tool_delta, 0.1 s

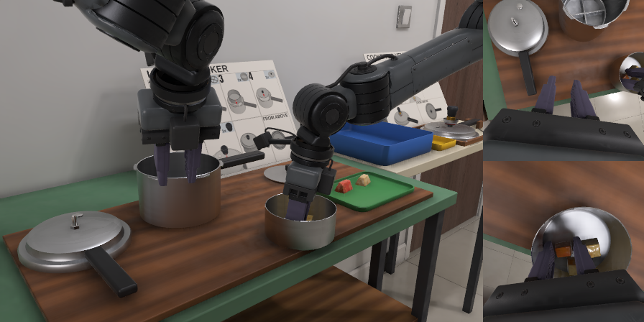R 94 335 668, -14 99 5, 33 0 94, 34. L -88 197 556, -13 91 41, 95 0 30, 28. Base. Camera 1172, 0 31 95, 100 -1 0

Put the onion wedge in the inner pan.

R503500476500500500500 L500500500 B500500500
